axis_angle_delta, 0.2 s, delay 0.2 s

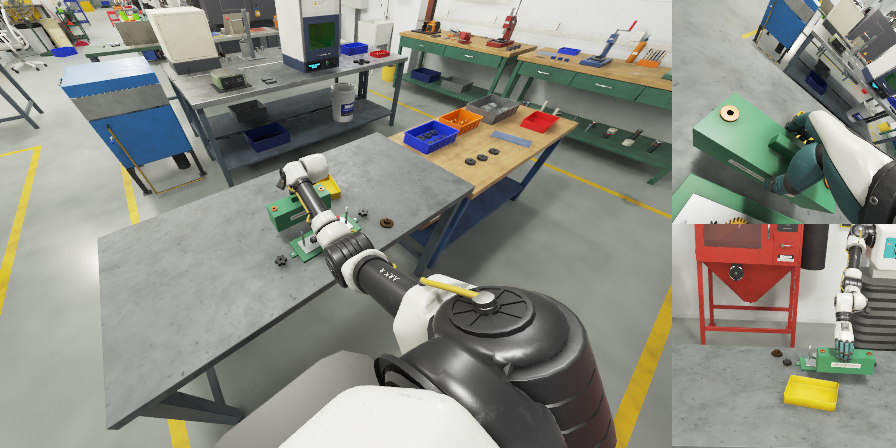R 669 -318 126, 0 0 -100, 100 0 0, 70, tips 17 3 125, 21 88 126, 4 89 125, -12 88 122, -27 88 109. Base. Head -36 47. Camera 60 -51 708, 55 -39 -74, -58 -81 0

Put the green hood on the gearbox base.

position: -4.3 -1.5 6.5; rotation: 0.14 0.18 0.97 0.5; gripper: 5.5; thumb: -0.1 3.3 -0.4; index: -0.1 -1.7 -0.1; middle: 0.0 -0.8 -0.1; ring: 0.0 -0.4 0.0; little: -0.1 0.1 0.0
base: 0.0 0.0 0.0
